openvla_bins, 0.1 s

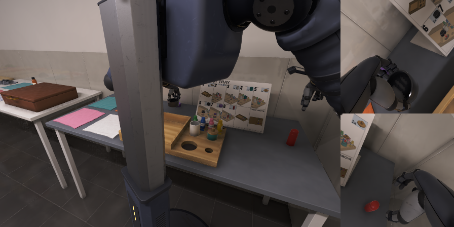R 636 -38 766, 2 90 44, 63 -35 69, 60, tips 15 9 125, 24 84 126, 7 84 126, -10 40 66, -21 39 60. L 25 -92 1130, 1 90 44, -71 32 -63, 72, tips 15 -1 125, 21 -88 126, 4 -89 125, -13 -84 122, -28 -86 109. Base. Camera 534, -2 -90 -43

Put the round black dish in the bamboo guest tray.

128 128 128 128 128 128 159 128 128 128 128 128 128 128 128 128 128 128 128 128 128 128 127 135 114 129 133 130 153 128 128 128 128 128 128 128 128 128 128 128 128 128 128 128 128 128 128
